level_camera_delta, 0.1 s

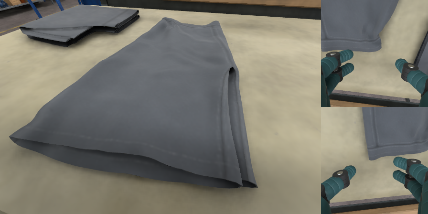R 186 -9 420, -8 99 9, -97 -10 20, 57, tips 0 -37 146, 12 36 147, -12 36 146. L 11 -1 453, 9 99 5, -97 8 22, 64, tips 0 41 146, 12 -40 147, -12 -40 147. Base. Head 12 52. Camera 149, 0 79 62, 100 0 0

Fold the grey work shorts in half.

R500506500499500500501t500500500i500501500m500500500 L500506500499500500501t500500500i500500500m500500500 B500500500
